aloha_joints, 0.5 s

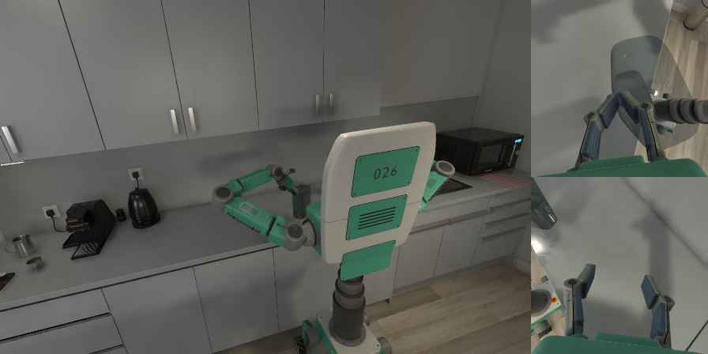R joints 135 71 73 123 110 59 10, 456 -271 255, 50 50 -70, 71 -71 0, 69. L joints 123 50 81 120 123 56 9, 413 114 217, 12 -61 -78, -87 -45 21, 4. Torso joints 224. Base. Camera -853 621 876, 90 -24 -37, -28 -96 -7
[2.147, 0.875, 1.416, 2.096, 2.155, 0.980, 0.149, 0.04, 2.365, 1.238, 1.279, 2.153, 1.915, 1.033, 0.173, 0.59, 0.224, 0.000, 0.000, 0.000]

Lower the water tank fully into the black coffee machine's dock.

[2.146, 0.877, 1.419, 2.093, 2.163, 0.981, 0.148, 0.00, 2.365, 1.240, 1.279, 2.154, 1.915, 1.033, 0.172, 0.59, 0.224, -0.002, 0.121, 0.001]
